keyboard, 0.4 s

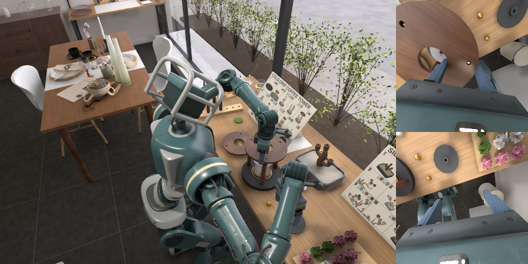R 257 837 515, 0 100 0, 27 0 -96, 97. L 229 849 792, 0 100 0, -36 0 -93, 65. Base. Camera 1053, -4 66 75, 100 7 0

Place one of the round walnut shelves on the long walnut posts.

L> f4 x10
